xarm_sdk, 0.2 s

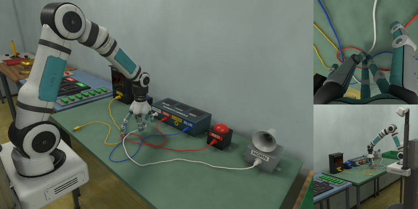R 526 42 49, -1 0 -100, -18 -98 0, 1, tips 0 -10 150, 89 -29 145, 5 5 150, -6 5 151, -89 -29 145. Base. Camera -67 -647 582, 65 64 -41, 70 -71 2
arm.set_servo_cartesian([526.2, 41.8, 49.1, 179.9, 0.3, -10.4])
arm.set_gripper_position(3)
arm.move_thumb(0.0, -10.0, 150.2)
arm.move_index(88.9, -29.0, 145.1)
arm.move_middle(5.4, 4.9, 150.5)
arm.move_ring(-5.7, 5.1, 150.7)
arm.move_little(-89.0, -29.0, 145.4)
base.move(0.0, 0.0, 0.0)

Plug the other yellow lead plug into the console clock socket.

arm.set_servo_cartesian([526.3, 42.1, 43.4, 179.9, 0.3, -10.4])
arm.set_gripper_position(0)
arm.move_thumb(0.0, -7.0, 144.7)
arm.move_index(97.4, -31.5, 140.6)
arm.move_middle(3.9, 5.5, 148.0)
arm.move_ring(-3.7, 4.6, 148.2)
arm.move_little(-97.5, -31.5, 140.9)
